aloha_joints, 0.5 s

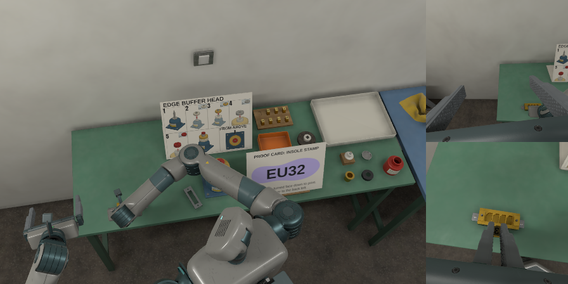R joints 80 -13 -96 90 -123 103 124, 539 184 106, 44 -17 -88, -37 -93 0, 13. L joints 108 82 -47 127 -81 90 36, 465 404 576, 79 -21 -58, -25 -97 2, 128. Torso joints 743. Base. Camera -194 318 1878, 40 -30 -87, -54 -84 4
[1.887, 1.431, -0.826, 2.223, -1.409, 1.571, 0.636, 1.00, 1.394, -0.235, -1.676, 1.568, -2.154, 1.790, 2.168, 0.10, 0.743, 0.000, 0.000, 0.000]

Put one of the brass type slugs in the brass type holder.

[1.887, 1.430, -0.826, 2.223, -1.409, 1.571, 0.637, 1.00, 1.394, -0.215, -1.679, 1.514, -2.157, 1.753, 2.113, 0.06, 0.743, 0.000, 0.000, 0.000]
